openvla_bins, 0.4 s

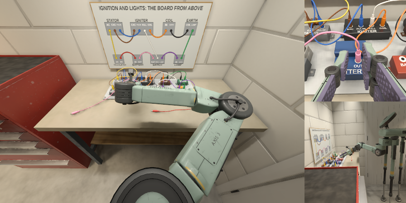R -97 -96 602, 1 -26 97, 100 4 0, 21. Base. Head 0 43. Camera 440, 0 -73 -68

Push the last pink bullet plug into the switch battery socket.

86 123 94 87 123 167 105 128 128 128 128 128
